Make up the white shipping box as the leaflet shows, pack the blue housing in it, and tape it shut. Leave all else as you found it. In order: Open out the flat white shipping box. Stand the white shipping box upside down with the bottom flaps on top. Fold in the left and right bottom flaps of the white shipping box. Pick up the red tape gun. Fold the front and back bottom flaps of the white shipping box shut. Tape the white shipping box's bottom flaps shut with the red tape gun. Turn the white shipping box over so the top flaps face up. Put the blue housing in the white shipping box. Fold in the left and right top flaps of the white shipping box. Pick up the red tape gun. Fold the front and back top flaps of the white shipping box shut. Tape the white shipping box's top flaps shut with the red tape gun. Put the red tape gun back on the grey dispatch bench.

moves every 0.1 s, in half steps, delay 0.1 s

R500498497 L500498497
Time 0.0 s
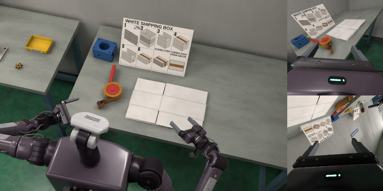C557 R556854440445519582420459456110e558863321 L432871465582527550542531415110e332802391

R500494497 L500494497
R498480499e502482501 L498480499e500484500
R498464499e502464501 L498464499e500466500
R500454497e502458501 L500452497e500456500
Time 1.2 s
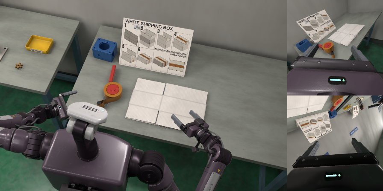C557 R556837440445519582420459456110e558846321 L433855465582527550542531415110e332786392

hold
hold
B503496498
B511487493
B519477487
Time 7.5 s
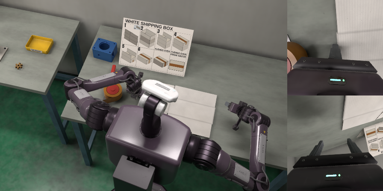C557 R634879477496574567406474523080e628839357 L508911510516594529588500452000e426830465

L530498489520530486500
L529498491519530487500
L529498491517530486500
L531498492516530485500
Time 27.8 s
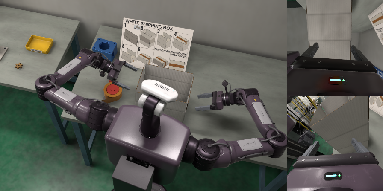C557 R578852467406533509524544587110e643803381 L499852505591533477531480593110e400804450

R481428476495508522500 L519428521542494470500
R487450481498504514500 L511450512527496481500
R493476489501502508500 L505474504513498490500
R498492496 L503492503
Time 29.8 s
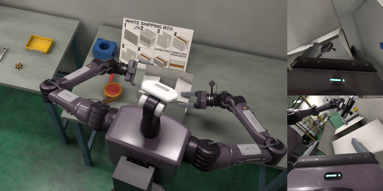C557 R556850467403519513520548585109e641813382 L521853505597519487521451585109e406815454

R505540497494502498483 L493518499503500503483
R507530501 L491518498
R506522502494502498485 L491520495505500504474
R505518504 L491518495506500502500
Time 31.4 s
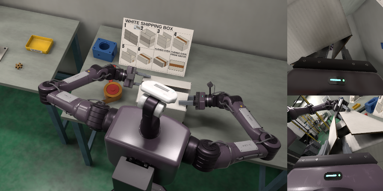C557 R557858472402518511519549585035e638815389 L519858500598519489520449584034e403814451

R508518515497504497490 L493520484497504503491
R510520516 L493522478
R510522519 L492524475495504506500
R510524522 L492526472
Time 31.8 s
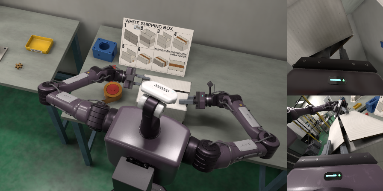C557 R557858473402517509516551584027e637816392 L519858500598517490518447583027e403813450

R512526523501510493509 L493526471492508506510
L496528473
hold
hold
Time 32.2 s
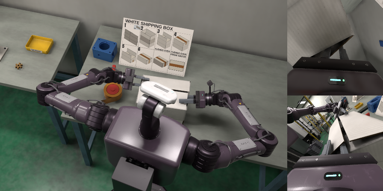C557 R557859474402516508515551585027e637816394 L518858499598516492516446582027e402813450

hold
hold
R509526511498508493517 L497528485494504508516
R509522505 L499524489494504508500
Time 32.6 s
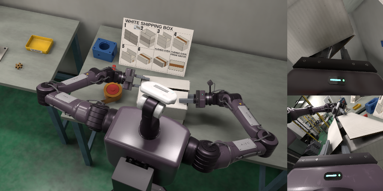C557 R557858475402517510517549585040e637816393 L518857498598517490518446583041e402813450

R508526499495508493518 L499528492491506508518
R507522495 L502524501
R508522497493506496518 L501526498494504508518
R506518492 L502522504e505498507
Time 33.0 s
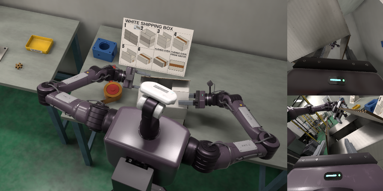C557 R557857473402518512519547586069e638815389 L519856500598517488519449584069e404813451

R507520495493506496518 L501524498498502506518
R506518492 L502522504
R507520495491504498510 L501524498499502504510
R506516492 L502520507
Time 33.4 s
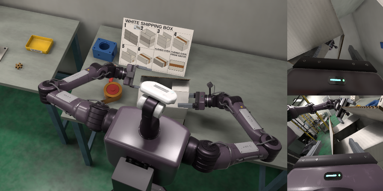C557 R556855470402518512519546587097e639815387 L519854503598518488520450584097e404813453

R505514491488504498506 L502518507500502503506
R508502488 L498506509
R516492487 L491494508
R542484481 L463482516
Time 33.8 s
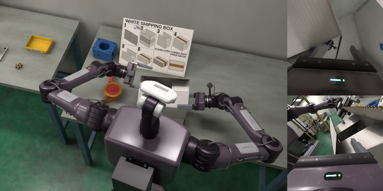C557 R556854469403519512520547586104e640814384 L520854504597519486521453586104e405813453

R566482472 L433478520
R577482471 L419482518
R575486474 L422486515
R552494482 L447494510
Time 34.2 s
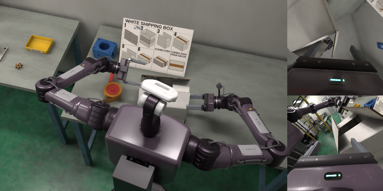C557 R570850464403520513521550584104e642808376 L506850508597519487521451584104e400806449

R528498492 L475498505
L492500501
hold
R500500497
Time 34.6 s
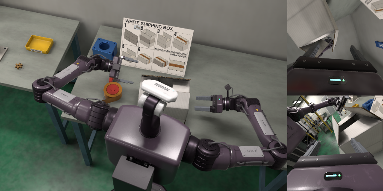C557 R576850463403520513521550584104e643807375 L501850510597519487521450584104e400805448

hold
hold
hold
L501500498
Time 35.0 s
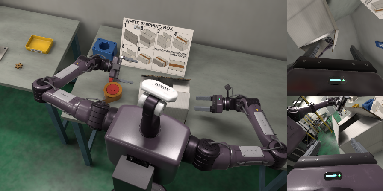C557 R576850463403520513521550584104e643807375 L500850510597519487521450584104e399805448

R500502500
hold
L500500497
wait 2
R500476497 L500500497
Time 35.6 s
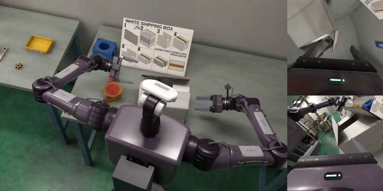C557 R576850463403520513521550584104e643807376 L501850510597519487521450584104e400805448

R500454497
R498462496
R498482496
R500494497
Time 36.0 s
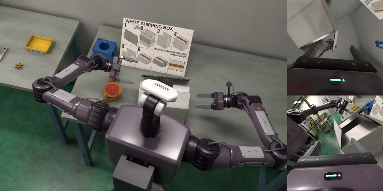C557 R576843463403520513521550584104e643806374 L501850510597519487521450584104e400805448

hold
hold
hold
R500498497
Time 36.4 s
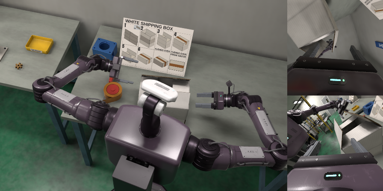C557 R576843463403520513521550584104e643806374 L501850510597519487521450584104e400805448

R500490497e502486504 L500490497e502494504
R500478497e502472504 L500476497e502480504
R500464497e500468503 L500462497e503472503
R500456497e500466503 L498456496e502466501
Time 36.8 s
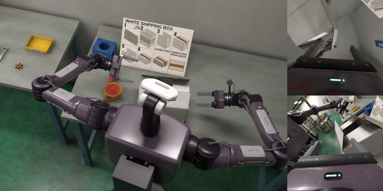C557 R576838463403520513521550584104e643801373 L501845510597519487521450584104e399801448

R500460497e499468504 L498462496e502470501
R500464497e499468504 L500464497e503472503
R500468497e499470504 L501468498e505472504
R500468497e499470504 L500468497e505472504
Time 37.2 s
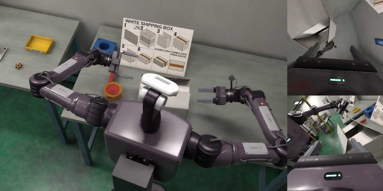C557 R576829463403520513521550584104e643793373 L500837510597519487521450584104e399793448

R500466497e499466507 L501466496e503470503
R500462497e499462507 L501462496e503466503
R500460497e500462506 L500458497e505466504
R500462497e500464506 L500460497e503466503
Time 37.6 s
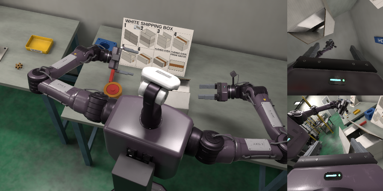C557 R576821463403520513521550584104e643785373 L501829510597519487521450584104e399785448

R500466497e500466506 L500466497e505470504
R500470497e499468507 L500470497e505472504
R500480497e498472509 L498482496e505478507
L500492497
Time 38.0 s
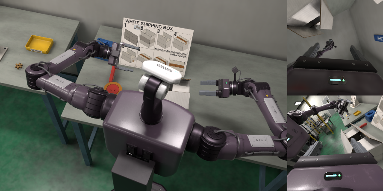C557 R576815463403520513521550584104e643778374 L501823510597519487521450584104e400778448

hold
hold
hold
hold
B500502502
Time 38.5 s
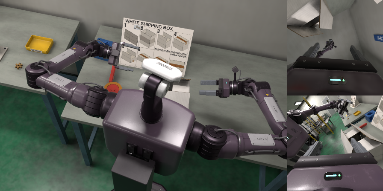C557 R576815463403520513521550584104e643777374 L501823510597519487521450584104e400777448

B501508508
B502518516
L492500501500500500500 B503528525
B504538533
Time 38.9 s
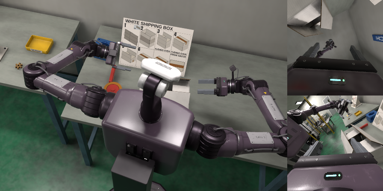C557 R570815467402519510518550585104e636777383 L493822511597520490519450585104e390777446

B505545540
B505551546
B504554549
B504556551
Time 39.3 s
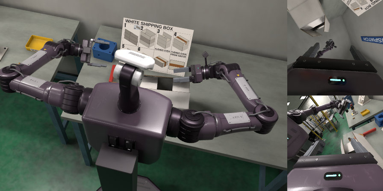C557 R536815484402520497507550586104e614777410 L454823518598520503507450587104e361777438

L501496493 B504557551
B504556550
B504552547
B505547543
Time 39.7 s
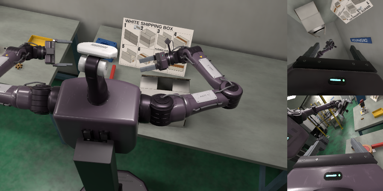C557 R495815497404520481494550586104e584777435 L409823517596520518494450586104e330777424

B504541537
B503533530
B502523522
B502513513
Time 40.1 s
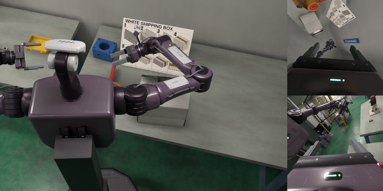C557 R466815502406520471484550585104e564777449 L378823513594519529484450585104e312777413

R510500498
hold
hold
hold
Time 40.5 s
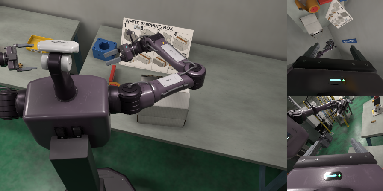C557 R464815502407519470483550585104e563777450 L376822512593520530483450585104e311777413

hold
hold
hold
hold
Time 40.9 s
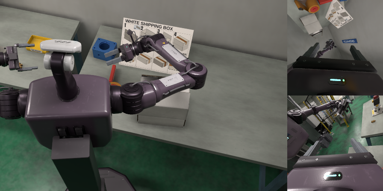C557 R463815502407520470483550585104e563777451 L375823512593520530483450585104e311777413

hold
R500542516491514474490
R497586534482526448480
R496598539480532441500
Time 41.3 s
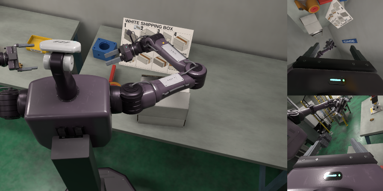C557 R463822505408531475497556583104e561777453 L376822512593520530483450585104e311777413

R496600539481538442471
R498598540484542445500
R502594541486546446479e472506539
R503594539489550448500e467508542
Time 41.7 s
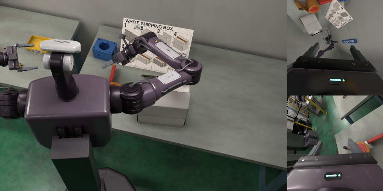C557 R462844515425566493545558568071e557779460 L375823512593520530483450585104e311777413

R505594541492552451500
R506594539495554454500
R505590541499556455500
R506590539504558456500
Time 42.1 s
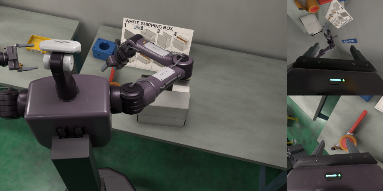C557 R463866524456589513585536538070e546784470 L375823512593520530483450585104e311777413

R504588538508558460500e415534554
R506580536513554464500e410536547
R505570531513548469500e411538537
R504546520510534479500
